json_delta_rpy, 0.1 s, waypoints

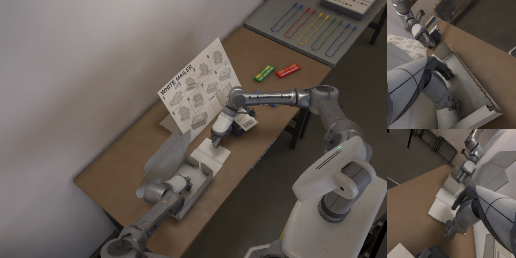R 555 -268 37, 1 18 -98, 5 98 18, 18, tips 16 27 122, 17 75 123, 7 47 80, -11 43 71. L 563 23 19, 10 -2 -99, 7 100 -1, 61, tips 12 -11 134, 25 -87 135, 7 -90 135, -11 -43 71. Base. Camera 96 428 1376, 37 -43 -82, -81 -58 -7

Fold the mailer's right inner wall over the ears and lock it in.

{"right": {"position": {"x": 13.8, "y": 0.4, "z": -31.2}, "rotation": {"roll": -0.3, "pitch": 0.3, "yaw": 2.1}, "thumb": {"thumb_x": -0.4, "thumb_y": 0.0, "thumb_z": -0.1}, "index": {"index_x": -0.5, "index_y": 0.2, "index_z": 0.3}, "middle": {"middle_x": 0.0, "middle_y": 0.0, "middle_z": 0.1}, "ring": {"ring_x": 0.0, "ring_y": 0.0, "ring_z": 0.1}}, "left": {"position": {"x": -0.1, "y": 2.8, "z": -11.7}, "rotation": {"roll": 1.3, "pitch": 1.0, "yaw": 0.1}, "grip": 0.61, "thumb": {"thumb_x": -0.2, "thumb_y": -1.0, "thumb_z": 0.2}, "index": {"index_x": 1.0, "index_y": -7.0, "index_z": 1.0}, "middle": {"middle_x": 0.0, "middle_y": -0.4, "middle_z": -0.3}, "ring": {"ring_x": 0.0, "ring_y": 0.0, "ring_z": 0.1}}, "base": {"forward": 0.1, "left": -0.1, "turn_left": 0.0}}
